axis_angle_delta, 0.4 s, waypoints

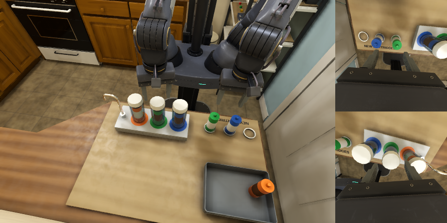R 435 -113 213, 0 0 -100, 34 -94 0, 68. L 420 138 216, 0 0 -100, 2 -100 0, 64. Base. Camera 814 -12 660, -58 -9 -81, -17 98 1

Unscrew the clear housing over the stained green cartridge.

right position: -0.1 0.0 -5.8; rotation: 0.92 -0.24 -0.30 0.2
left position: 0.0 0.0 0.0; rotation: 1.00 -0.05 0.01 0.1
base: 0.0 0.0 0.0
